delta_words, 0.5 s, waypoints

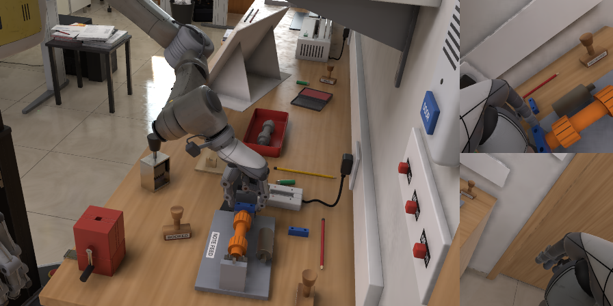R -292 459 456, 0 100 0, 90 0 -44, 104, tips 9 -10 133, 25 112 135, 7 113 135, -11 113 131. L 69 616 826, 0 100 0, -99 0 14, 23, tips 14 -23 134, 17 -79 136, 7 -47 71, -11 -44 63. Base. Camera 690, 3 51 86, 100 -6 0

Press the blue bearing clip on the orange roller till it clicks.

R away 1 tipaway 0 L up 3 tipaway 0 open 3t500502500i500498500m500500502r500501502 B500500500
